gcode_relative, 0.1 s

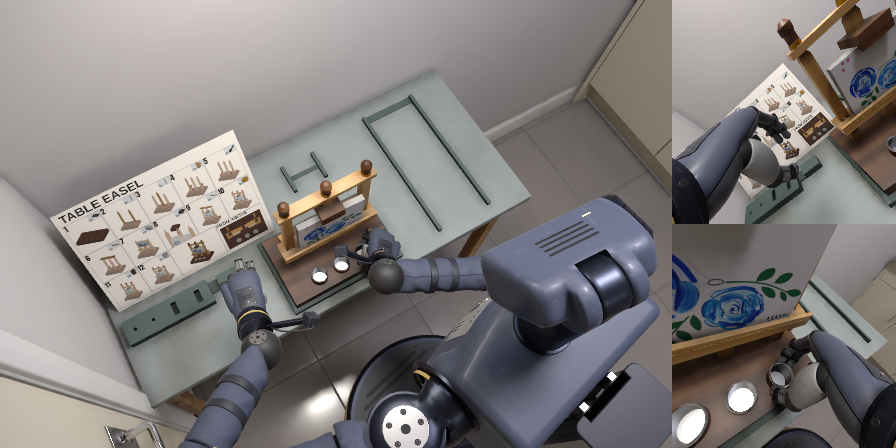R 416 -56 58, 26 14 -95, 46 -89 0, 32, tips 15 22 124, 23 69 125, 6 69 125, -10 43 56, -22 42 51. L 485 213 207, 35 -14 -93, -86 35 -37, 38, tips 15 -20 124, 23 -73 126, 6 -73 125, -10 -41 66, -22 -40 59. Base. Camera 105 339 1405, 28 -27 -92, -67 -74 1

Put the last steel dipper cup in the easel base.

T1 G91 G1 X0.0 Y0.0 Z0.0 A0.0 B0.0 C0.0 S19.0
T1 M100 (thumb) -0.4 -7.2 1.0
T1 M100 (index) 0.0 4.0 1.0
T1 M100 (middle) 0.0 4.0 1.0
T2 G91 G1 X0.0 Y0.0 Z0.0 A0.0 B0.0 C0.0 S38.8
